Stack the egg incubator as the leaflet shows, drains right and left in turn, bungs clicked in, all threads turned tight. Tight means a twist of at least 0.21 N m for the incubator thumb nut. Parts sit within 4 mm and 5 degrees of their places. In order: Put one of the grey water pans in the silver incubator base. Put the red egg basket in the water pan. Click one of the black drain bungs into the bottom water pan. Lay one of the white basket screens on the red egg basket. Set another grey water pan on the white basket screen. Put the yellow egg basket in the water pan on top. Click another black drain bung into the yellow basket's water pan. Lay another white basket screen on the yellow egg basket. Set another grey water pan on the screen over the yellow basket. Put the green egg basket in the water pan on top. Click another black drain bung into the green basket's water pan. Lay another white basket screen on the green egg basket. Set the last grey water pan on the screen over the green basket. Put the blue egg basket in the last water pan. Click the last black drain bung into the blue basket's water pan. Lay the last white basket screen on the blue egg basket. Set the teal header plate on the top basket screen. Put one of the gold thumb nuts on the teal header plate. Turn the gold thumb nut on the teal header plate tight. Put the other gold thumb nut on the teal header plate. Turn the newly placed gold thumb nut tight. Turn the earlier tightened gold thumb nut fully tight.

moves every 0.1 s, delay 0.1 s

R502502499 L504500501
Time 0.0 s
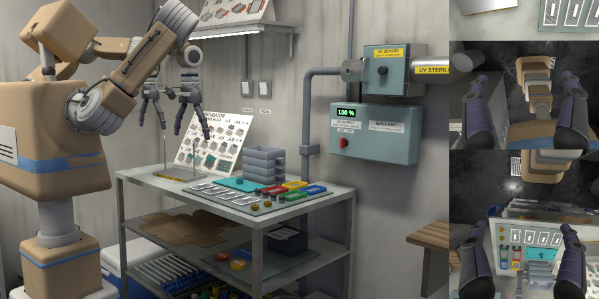C511 R474551582500600500430500572126t500426646i500574647e476475524 L431552653502600501569499427126t500575646i500426647e379481638

R503499500e494496510 L503499503
R503494501e499495512 L503493502e484486514
R502487501e502492514 L504486502e484478512
R502480500e502487514 L504479501e484472511
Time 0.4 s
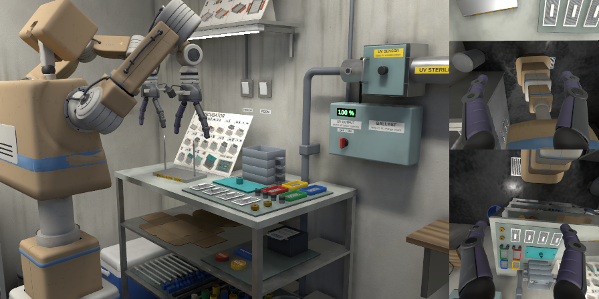C511 R474548582500600500430500572126t500426646i500574647e479475525 L431549653502600500569499427126t500575646i500426647e379478638

R503475500e499483515 L504475501e484471510
R503475500e496480515 L504473502e484470510
R502479500e494478514 L504477502e484472512
R502481500e492476512 L504480502e484472514
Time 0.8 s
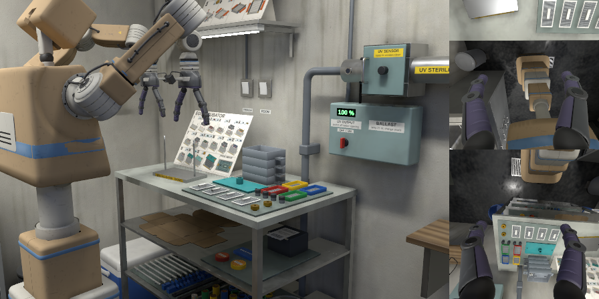C511 R474539582500600500430500572126t500426646i500574647e481471526 L431540653502600500569499428126t500575646i500426647e379470636

R503480501e491474512 L504480502e484472514
R503481501e491474512 L503480502e483472514
R503482500e491474512 L503480501e483473514
R503481500e490474511 L504480501e484473514
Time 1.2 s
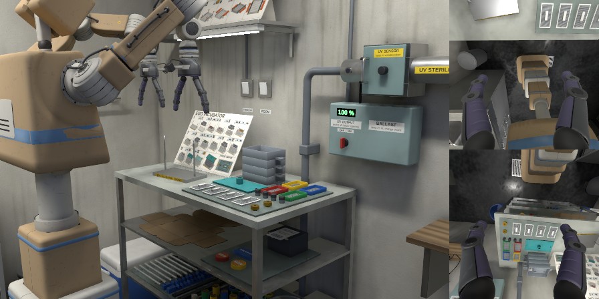C511 R474529582500600500430500572126t500426646i500574647e481460526 L431530653501600500569499428126t500575646i500426647e378459636

R503480500e490474511 L505480502e484472514
R502481501e491474512 L504480502e483472514
R502482501e491475512 L504481502e483472515
R503485501e493476512 L504484502e483473516
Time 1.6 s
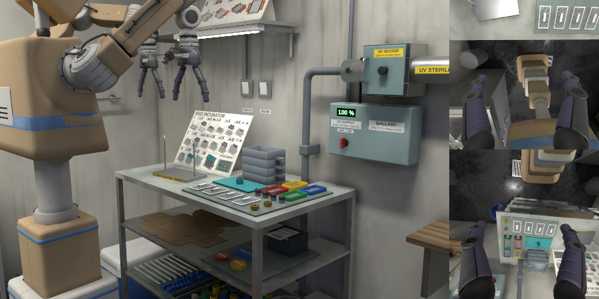C511 R474521582500600500430500572126t500426646i500574647e481452526 L431522653502600500569499427126t500575646i500426647e378450635

R503492500e494482511 L504491502e483478517
hold
hold
hold
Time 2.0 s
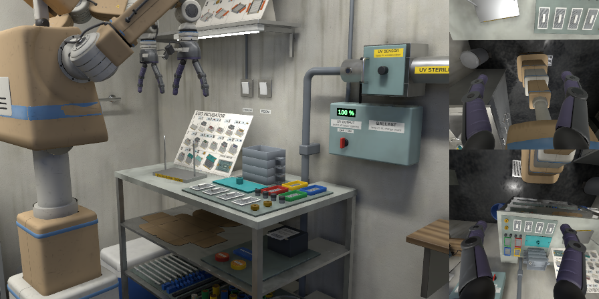C511 R474519582500600500430500571126t500426646i500574647e482449526 L431520653501600500569499427126t500575646i500426647e378447636

hold
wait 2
R501502502500499501500
R499503504501497503500
R495504506502496505500
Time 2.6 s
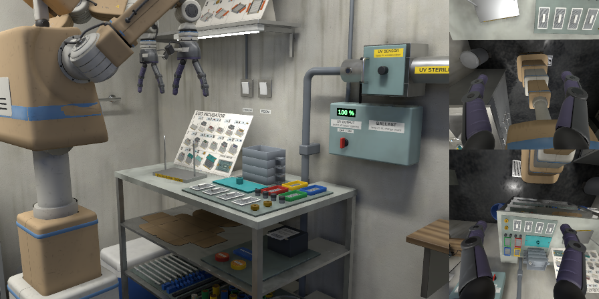C511 R473519582500600500429500571126t500426646i500574647e482449526 L431519653502600500569499427126t500575646i500426647e378447636

R492505508503494507500
R488506510503492509500
R486505512504490510500e502508515
R482505514506489512500e505513515
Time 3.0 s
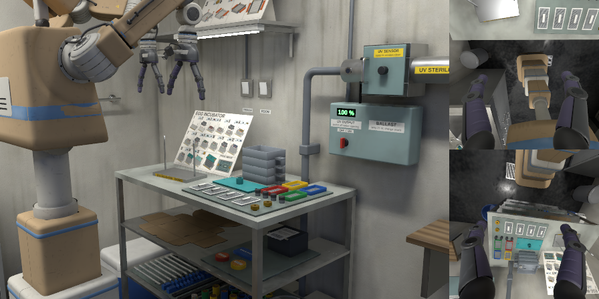C511 R468520586489599503423490563126t500426646i500574647e485453527 L431519653502600500569499427126t500575646i500426647e378447636

R480504515507488514500e506515514
R478503516509486516500e507517514
R477500517511485517500e508519513
R476497517513485519500e509523512
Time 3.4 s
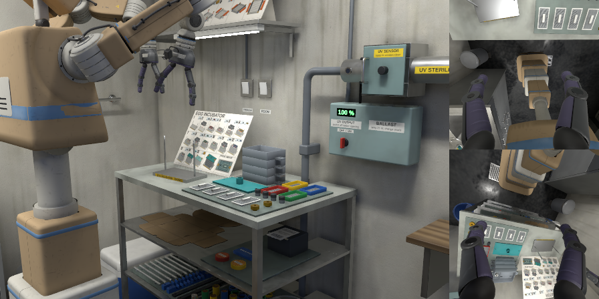C511 R458521592469594510417468546126t500426646i500574647e490461528 L431519653502600500569499427126t500575646i500426647e378446636

R477494517515485520500e510527512
R480490517517486521500e510529510
R482485517520486522500e509531509
R488481516522488522500e508535508
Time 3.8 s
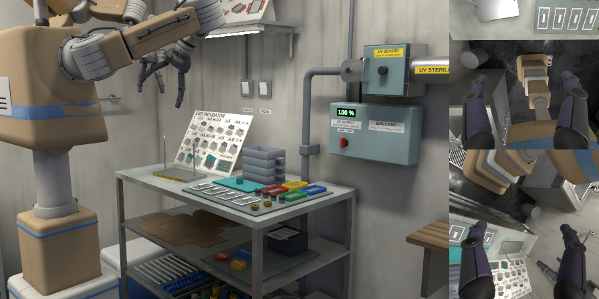C511 R446517600440578519424438518126t500426646i500574647e496474528 L431519653502600500569499427126t500575646i500426647e378446636

R494478515525490522500e509540504
R502475513527492522500e508541501
R512473511529495521500e506541498
R522472509532498520500e503545496
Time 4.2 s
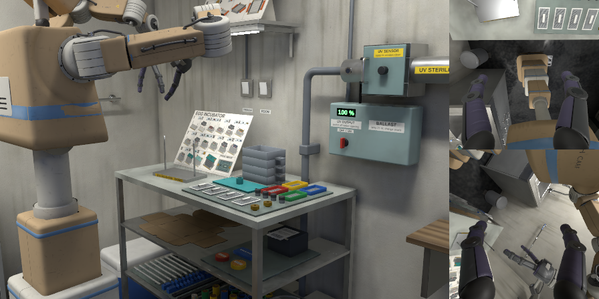C511 R443506606417547532446418482126t500426646i500574647e500490524 L431519653502600500569499427126t500575646i500426647e378447636

R532473506533502518500e502545493
R543476501534507516500e499546487
R553480495535511514500e497546483
R562485489535515511500e494544480
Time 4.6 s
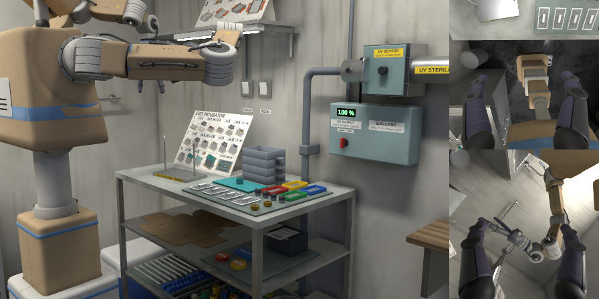C511 R456493607413506549464425445126t500426646i500574647e501508515 L431519653502600500569499427126t500575646i500426647e378446636

R568492482534519508500e491543476
R573497474533523504500e488539472
R577502465532527500500e485536468
R578507457530530495500e483531466
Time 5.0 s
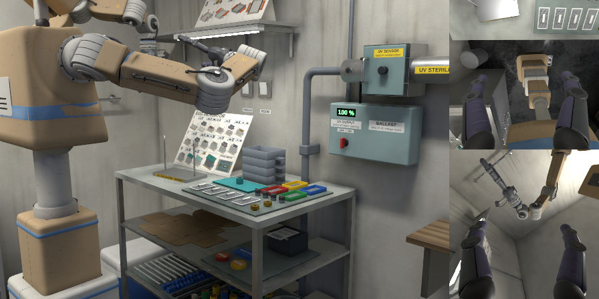C511 R484488598431471566449455427126t500426646i500574647e497522501 L431519653502600500569499428126t500575646i500426647e378446636

R575511449526533491500e482527464
R572512441523535487500
R567510433522536483500
R559498423527535480500
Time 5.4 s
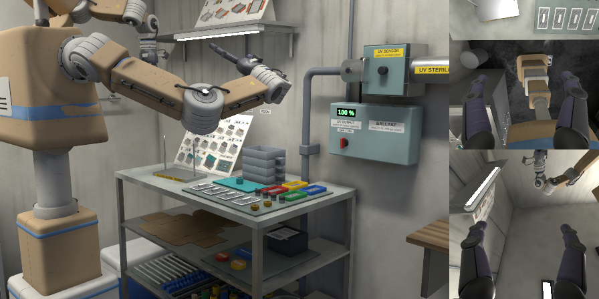C511 R514490576459453578414490449126t500426646i500574647e490529485 L431519653502600500569499427126t500575646i500426647e378447636

R546482414541531481500 L504501502
R531483409553525485500
R520503408558522489500
R512524415554515496500
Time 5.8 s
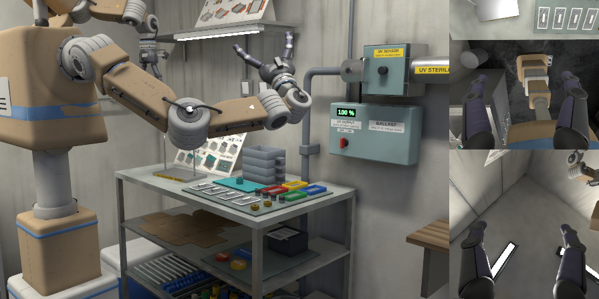C511 R529484539474420554404529496126t500426646i500574647e483542490 L431519653502600500569499427126t500575646i500426647e378447636

R510529425548496504500
R511520442537473506500
R513510458527458502500e494508554
R514506467522454496500e496502553
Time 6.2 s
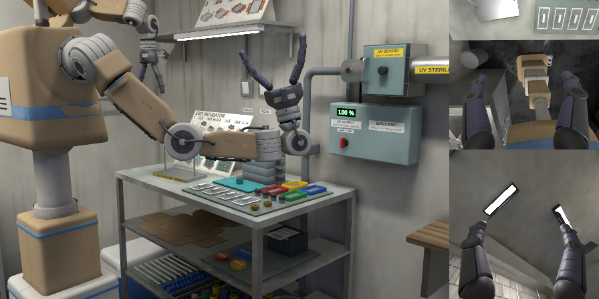C511 R531491509477403498403523500126t500426646i500574647e482547510 L431519653502600500569499427126t500575646i500426647e378447636

R516509469524456491500e497496555
R519514462532469490500e500487558
R522522452541497501500e503476559
R521534447550522520500e504468557
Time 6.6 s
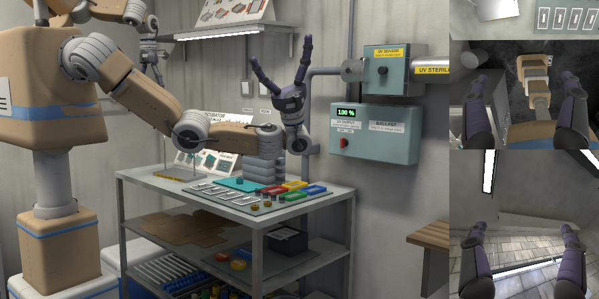C511 R535495492478415452415540467126t500426646i500574647e486539526 L431520653502600500569499427126t500575646i500426647e378447636

R517549454554532536500e502463553
R513562468556528543500e501460550
R509564483555517539500e500454546
R506554492552508524500e501448539
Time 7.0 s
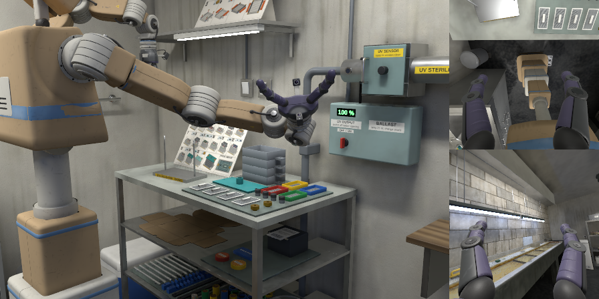C511 R539516474482458411403494523126t500426646i500574647e491523538 L431520653502600500569499427126t500575646i500426647e378447636

R503537493545504503500e503444529
R504526491539505488500
R504521492536507481500
R504520499532508479500
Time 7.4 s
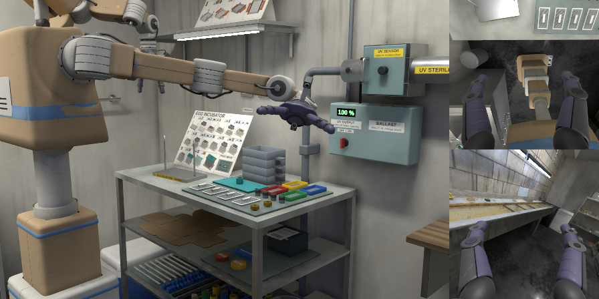C511 R538531470477517404404479519126t500426646i500574647e496501539 L431519653502600500569499428126t500575646i500426647e378447636

R505520507531509480500e497447506
R507520515530509481500e494449503
R509519521529509482500e491452501
R510516526528509484500e490455502
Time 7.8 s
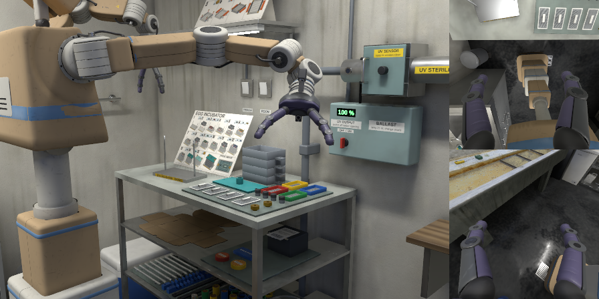C511 R538540474478561424403498526126t500426646i500574647e497484533 L431519653502600500569499427126t500575646i500426647e378447636

R510512530527509486500e488457500
R510508532525508488500e487461501
R511505533524508489500
R511502533522508490500
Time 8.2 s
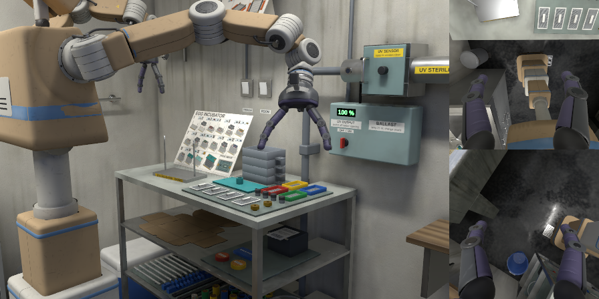C511 R540544487486588455408505538126t500426646i500574647e496471526 L431519653502600500569499427126t500575646i500426647e378447636

R511500532520507492500
R510498529518505493500
R510496526516504494500
R509495524514504496500
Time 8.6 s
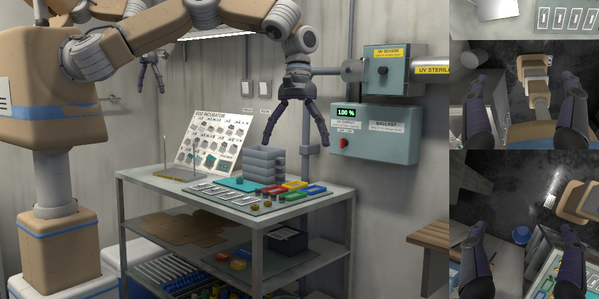C511 R542543501495598482412505548126t500426646i500574647e493464520 L431519653502600500569499427126t500575646i500426647e378447636

R508496520512504497500
R507497516509503498500
R506498512506501498500
R506499508504500499500
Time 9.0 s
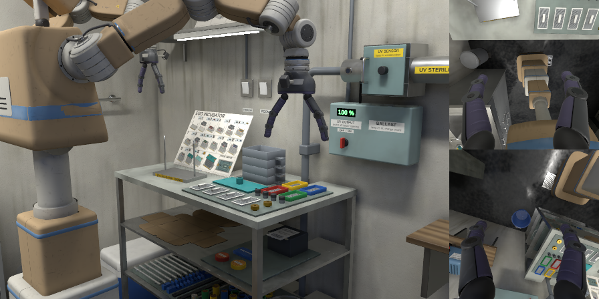C511 R544541509500600497415501553126t500426646i500574647e492460517 L431519653502600500569499427126t500575646i500426647e378447636

R505501504502500500500
hold
hold
hold
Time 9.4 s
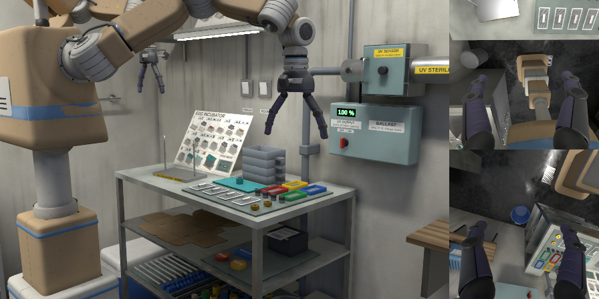C511 R544540510501600500415501553126t500426646i500574647e492460517 L431519653502600500569499427126t500575646i500426647e378447636

R505502501
R502501502
R492499505e482480530
R479496509
R466493514
R457491516
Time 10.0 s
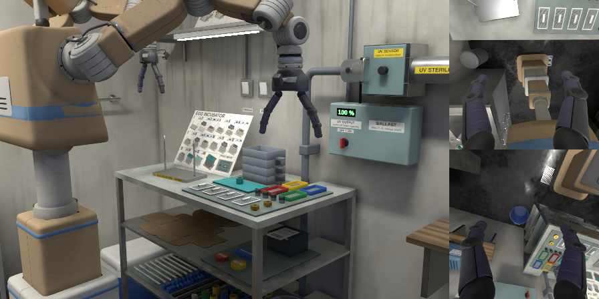C511 R537539513501600500415501553126t500426646i500574647e486454526 L431519653502600500569499427126t500575646i500426647e378447636

R452490517
R452490518
R450490519500500502500
R451490518
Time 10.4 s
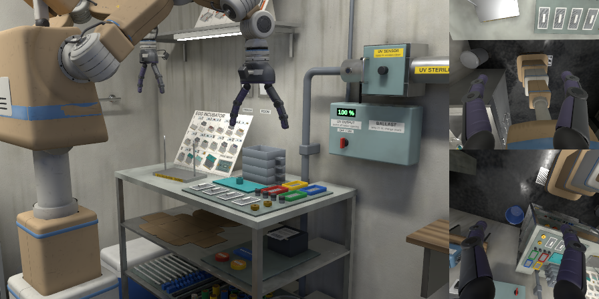C511 R516534520501600500415501553126t500426646i500574647e471446542 L431519653501600500569499427126t500575646i500426647e378447636

R453491517
R457492516500500502500
R465494514
R477497509
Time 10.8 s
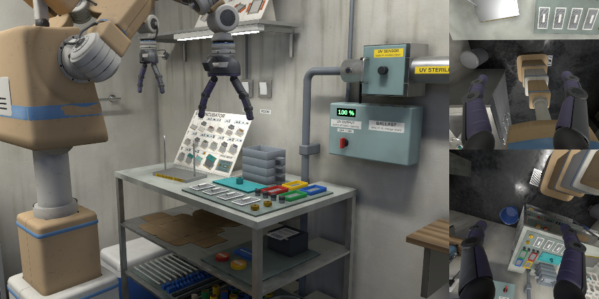C511 R497530527501600500416501554126t500426646i500574647e455442552 L431519653502600500569499427126t500575646i500426647e378447636

R490499504
hold
hold
hold
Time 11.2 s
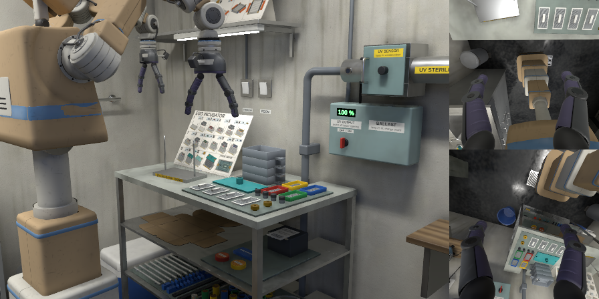C511 R492529528500600500416500554126t500426646i500574647e452442553 L431519653502600500569499427126t500575646i500426647e378447636

hold
hold
R504502501
R505502501
hold
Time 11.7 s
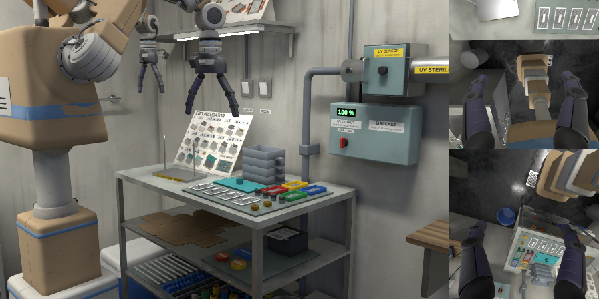C511 R492529528500600500416500554126t500426646i500574647e452442553 L431519653502600500569499427126t500575646i500426647e378447636

hold
hold
B500500502
B500499508
B501497516
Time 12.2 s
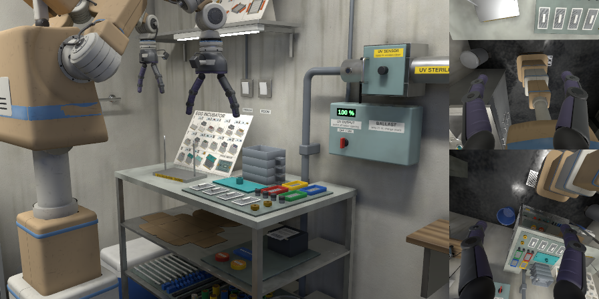C511 R493529529500600500415500553126t500426646i500574647e452442553 L430519654502600500569499428126t500575646i500426647e378447636

B501496524
B501495531
B501493538
B502492545
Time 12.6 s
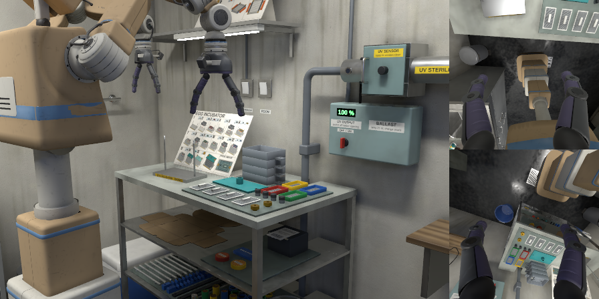C511 R496529538500600500411500545126t500426646i500574647e454442559 L423520657502600500575499434126t500575646i500426647e373447634

B502491552
B502490559
B502489564
B503488569
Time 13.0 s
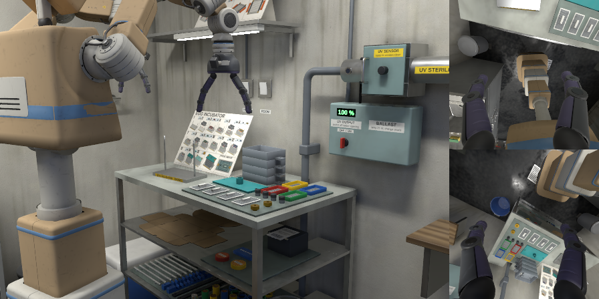C511 R501529556500600500405500530126t500426646i500574647e456442569 L409519661502600501585499447126t500575646i500426647e363447631

B503487574
B503486576
B503486579
R488494499 L487497499 B503486585
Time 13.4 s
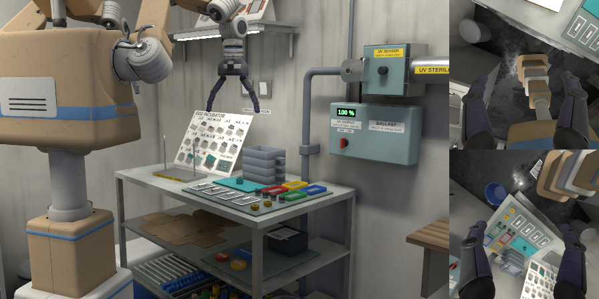C511 R507531581499600500400499509126t500426646i500574647e452442583 L395520664500600501595500467126t500575646i500426647e348445624

L486498497 B504487586
L492499495 B504486587
B504486587
B504486587
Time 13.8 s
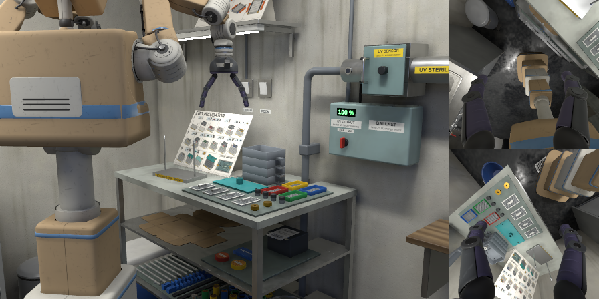C511 R498529609500600500401500484126t500426646i500574647e446442597 L369520661501600501600499492126t500575646i500426647e335444612

B504485588
B504485584
B504486583
B504486583
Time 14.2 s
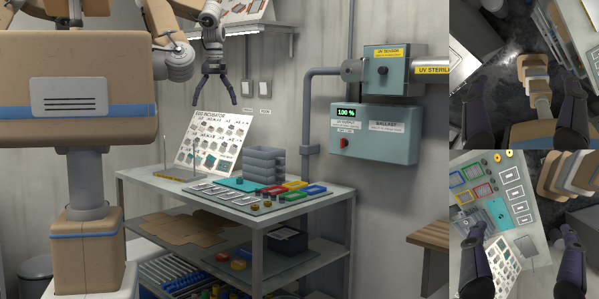C511 R488530635500600499408499460126t500426646i500574647e440442611 L350520654500600501599499517126t500575646i500426647e328444597

B503487579
B503487575
B504487572
B503489563
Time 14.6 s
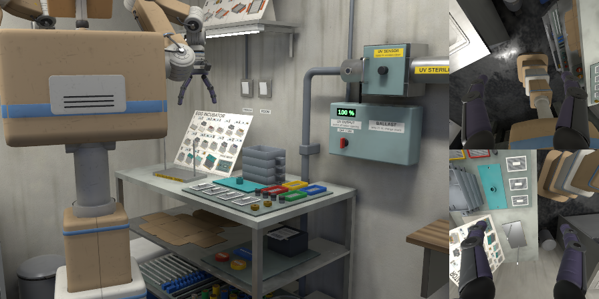C511 R471530658500600499419499441126t500426646i500574647e431441619 L333520646500600501593499538126t500575646i500426647e323442580

B502491557
L500504494498499499500 B501492552
L498507499 B501493546
L500505497 B502494539
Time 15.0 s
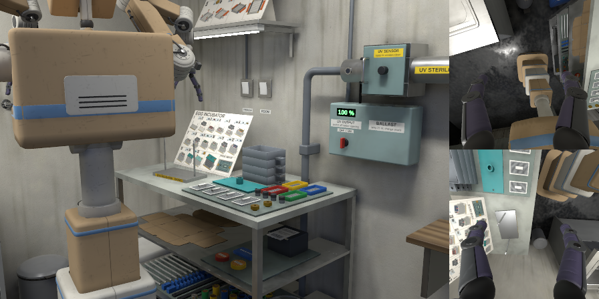C511 R459529667500600499430499429126t500426646i500574647e424440624 L324519634500600501586499552126t500575646i500426647e324442569

B502495531
B501496524
B500497516
L501503495 B500498508
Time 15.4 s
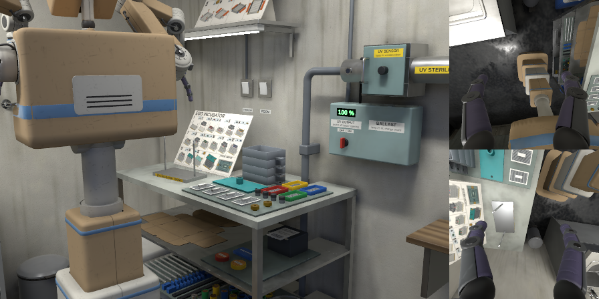C511 R452529671500600499435499424126t500426646i500574647e421440626 L320519628500600501582500558126t500575646i500426647e324442564

R503500498
hold
hold
R502500498
R506501506
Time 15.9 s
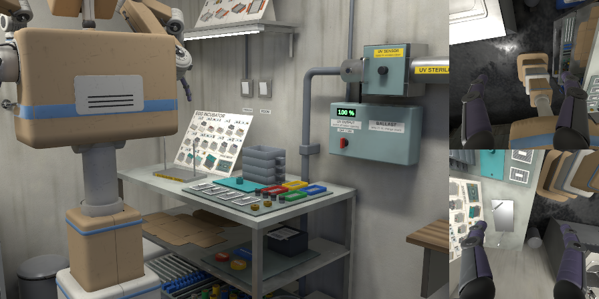C511 R452529672500600499435499424126t500426646i500574647e420440627 L320520628500600501581500558126t500575646i500426647e324442564

R513501517500501499500
R522501529499502499500
R528501537499502499500
R534503539499502499500
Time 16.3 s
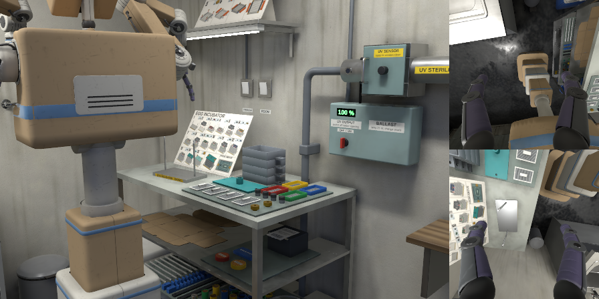C511 R458530681500600498434499425126t500426646i500574647e428441638 L320520628500600501581499558126t500575646i500426647e324442564

R538507536499502498500
R543512526500503498500
R547517517500503498500
R548521506500502498500
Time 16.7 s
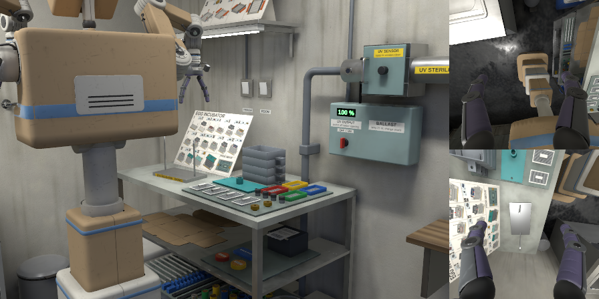C511 R474533695502600496431498427126t500426646i500574647e442445653 L320520628500600501581500558126t500575646i500426647e324442564

R549524498499502497500
R549526493499502497500
R548526491500502498500
R547525491500502498500
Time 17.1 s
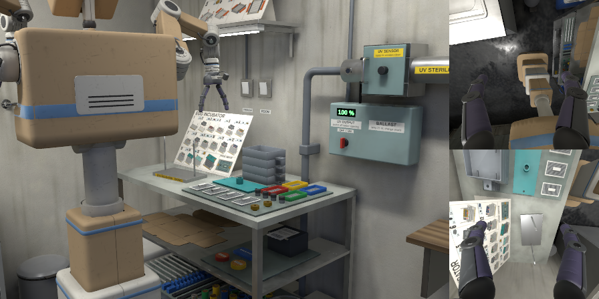C511 R493543696504600494429499429126t500426646i500574647e454453663 L320520628500600501581500558126t500575646i500426647e324442564

R548526491499503498500
R548525492499503498500
R548525492499502498500
R548526491499502498500
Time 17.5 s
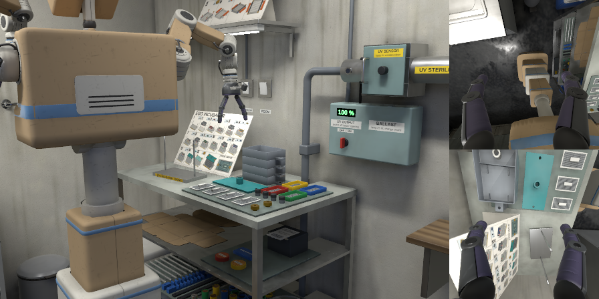C511 R513554693506600492426499432126t500426646i500574647e470462669 L320520628500600501581500558126t500575646i500426647e324442564

R546526491499502498500
R545525492500502498500
R542525493500502498500
R531523494
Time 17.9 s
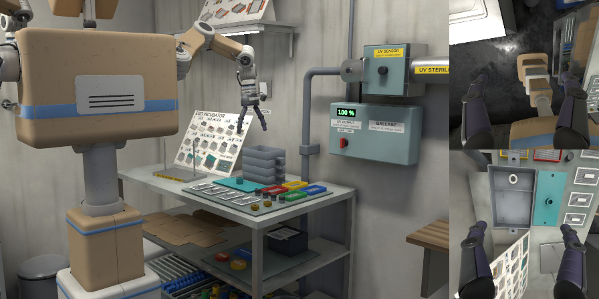C511 R533565691507599490425499434126t500426646i500574647e487472670 L320520628500600501581500558126t500575646i500426647e324442564

R520521495500501499500
R509513496
hold
hold
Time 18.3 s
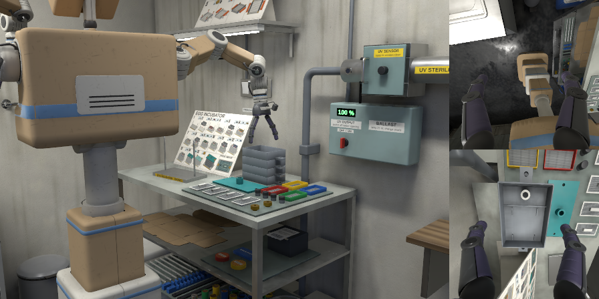C511 R540573690508599489424499435126t500426646i500574647e492477669 L320520628500600501581500558126t500575646i500426647e324442564

hold
R500507497500500499500t500504500i500496500
R500514497t500509503i500486504
R500519496t500503500i500497500
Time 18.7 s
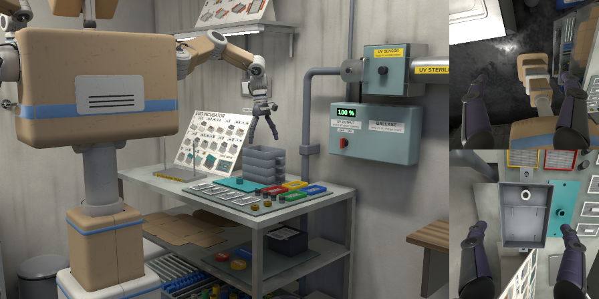C511 R540575690509599489424500435126t500428646i500572647e492479669 L320520628500600501581500558126t500575646i500426647e324442564

R499519497500499500500t500511503i500483504
R499519497t500498499i500504499
R499517497t500508502i500487502
R500511497t500494498i500509497
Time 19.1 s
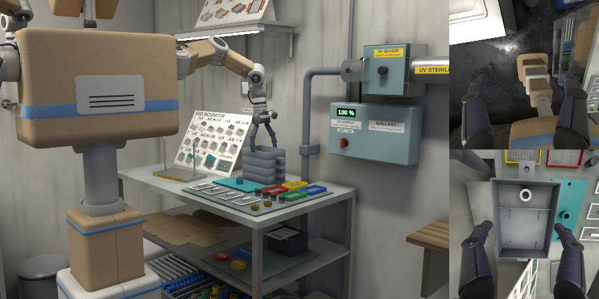C511 R540583689509599489424500435112t500434648i500563649e493485670 L320520628500600501581500558126t500575646i500426647e324442564

R500504497i500507497
Rt500493497i500511496
Rt500497498i500505498
Rt500506500i500496500
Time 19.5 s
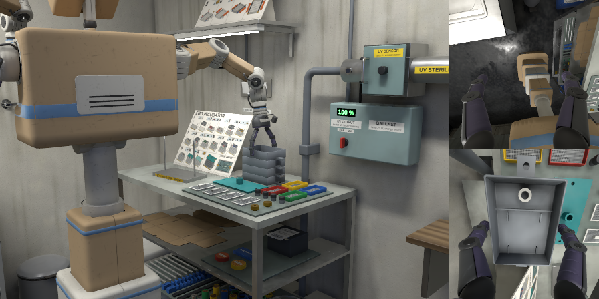C511 R540585689509599489424500435124t500430646i500570647e493485670 L320520628500600501581500558126t500575646i500426647e324442564

Rt500509500
Rt500507500i500494500
Ri500495500
Rt500496500i500496500
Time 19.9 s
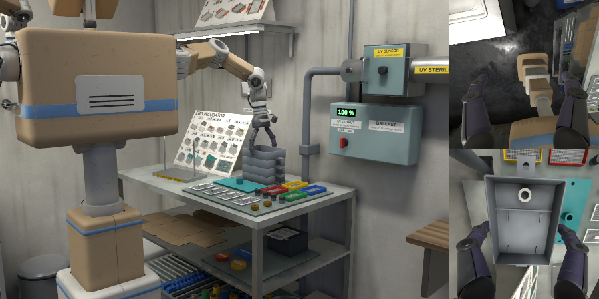C511 R540585689509599489424500435111t500437646i500564647e493485670 L320520628500600501581500558126t500575646i500426647e324442564

Ri500495500
Ri500495500
Ri500495500
Ri500495500
